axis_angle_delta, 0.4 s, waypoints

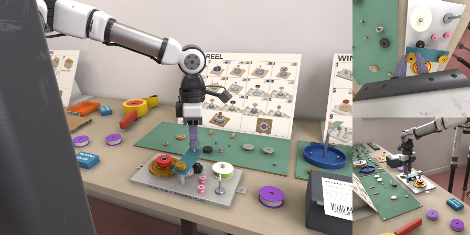R 652 -151 82, 0 0 -100, -99 -15 0, 25. Base. Camera 44 -266 411, 89 24 -38, 24 -97 -5

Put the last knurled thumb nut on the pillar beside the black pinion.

position: 0.0 0.0 -1.0; gripper: 0.0
base: 0.0 0.0 0.0
